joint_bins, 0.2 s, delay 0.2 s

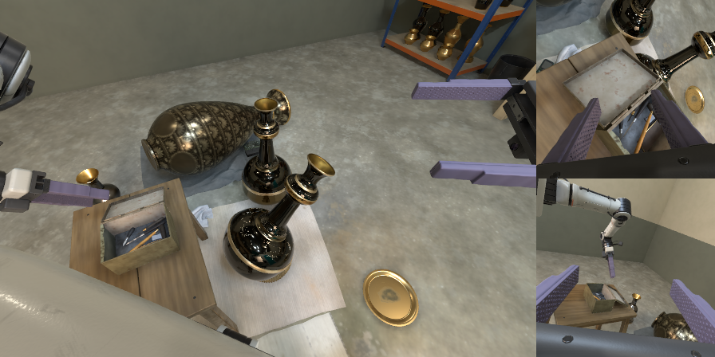R joints 46 33 -21 83 -52 89 -72, 465 -92 906, -21 97 -7, 96 22 18, 128. L joints 98 37 124 89 -82 -90 75, 322 561 609, 54 -36 -76, 20 -82 53, 71. Torso joints 142. Head 20 50. Camera 142 26 1107, 60 22 -76, 34 -94 0

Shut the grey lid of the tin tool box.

128 128 128 128 128 128 128 255 106 150 159 102 132 130 146 148 128 128 128
